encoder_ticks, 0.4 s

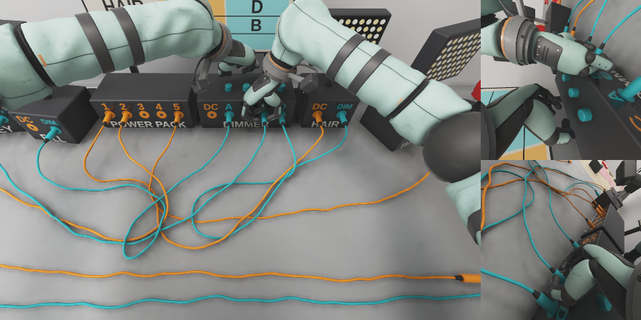R joints 95 34 -53 64 120 -103 -10, 638 -55 842, 2 -27 -96, 3 96 -27, 7, tips 18 25 90, 16 52 90, 5 38 53. L joints 110 41 -80 73 90 -48 -8, 729 8 906, 56 15 -82, -28 96 -1, 12, tips 14 -22 91, 14 -57 92, 6 -37 62. Torso joints 114. Base. Head 0 34. Camera 245 -1 1204, 61 0 -79, 0 -100 0
3131,2436,1449,2773,3411,879,1935,7,18,25,90,16,52,90,5,38,53,3304,2520,1134,2879,3074,1499,1955,12,14,-22,91,14,-57,92,6,-37,62,114,0,0,2048,2047,2434

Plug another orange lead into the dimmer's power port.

3145,2462,1447,2830,3440,861,1988,8,15,24,91,15,54,91,5,37,59,3298,2716,1122,3149,2993,1447,2226,13,15,-22,90,14,-57,91,6,-37,62,114,0,0,2048,2045,2432
